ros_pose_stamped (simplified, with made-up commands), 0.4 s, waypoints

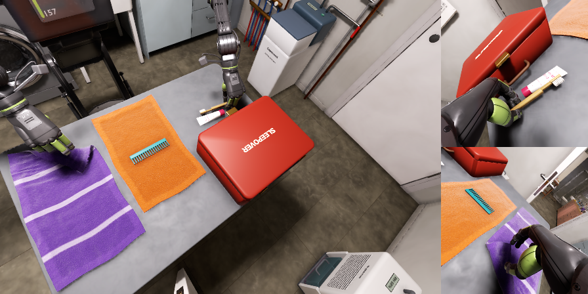R 423 -215 100, -1 1 -100, 98 19 0, 40, tips 15 19 124, 24 75 125, 7 74 125, -10 40 66, -21 39 60. L 537 355 30, 1 0 -100, -98 20 0, 6, tips 15 -34 124, 23 -55 125, 7 -54 125, -9 -41 58, -21 -40 53. Base. Camera 890 -112 737, -26 39 -88, 62 77 16
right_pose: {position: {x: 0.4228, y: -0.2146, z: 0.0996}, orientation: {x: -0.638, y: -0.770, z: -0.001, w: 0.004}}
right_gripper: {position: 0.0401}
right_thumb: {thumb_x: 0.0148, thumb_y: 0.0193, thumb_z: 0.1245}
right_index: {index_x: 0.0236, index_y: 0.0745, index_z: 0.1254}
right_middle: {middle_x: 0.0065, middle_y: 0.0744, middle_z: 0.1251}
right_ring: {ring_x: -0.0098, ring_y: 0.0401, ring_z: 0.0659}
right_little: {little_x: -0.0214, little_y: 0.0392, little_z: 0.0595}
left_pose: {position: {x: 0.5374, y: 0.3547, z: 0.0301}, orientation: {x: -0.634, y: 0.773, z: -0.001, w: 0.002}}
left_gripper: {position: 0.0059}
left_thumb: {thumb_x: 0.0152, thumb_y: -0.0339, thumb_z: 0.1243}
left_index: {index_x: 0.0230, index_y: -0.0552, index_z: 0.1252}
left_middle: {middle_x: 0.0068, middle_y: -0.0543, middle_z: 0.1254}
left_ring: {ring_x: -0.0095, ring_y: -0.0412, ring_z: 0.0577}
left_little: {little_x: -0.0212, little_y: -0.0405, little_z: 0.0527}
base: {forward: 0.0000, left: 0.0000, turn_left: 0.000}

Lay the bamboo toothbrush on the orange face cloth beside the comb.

right_pose: {position: {x: 0.4225, y: -0.2151, z: 0.0996}, orientation: {x: -0.638, y: -0.770, z: -0.001, w: 0.004}}
right_gripper: {position: 0.0404}
right_thumb: {thumb_x: 0.0149, thumb_y: 0.0191, thumb_z: 0.1245}
right_little: {little_x: -0.0207, little_y: 0.0387, little_z: 0.0596}
left_pose: {position: {x: 0.5408, y: 0.3343, z: 0.0832}, orientation: {x: -0.637, y: 0.771, z: -0.001, w: 0.002}}
left_gripper: {position: 0.0000}
left_thumb: {thumb_x: 0.0161, thumb_y: -0.0508, thumb_z: 0.1184}
left_index: {index_x: 0.0216, index_y: -0.0473, index_z: 0.1222}
left_middle: {middle_x: 0.0057, middle_y: -0.0445, middle_z: 0.1205}
left_ring: {ring_x: -0.0104, ring_y: -0.0421, ring_z: 0.0560}
left_little: {little_x: -0.0212, little_y: -0.0413, little_z: 0.0509}
base: {forward: -0.0001, left: 0.0000, turn_left: 0.000}
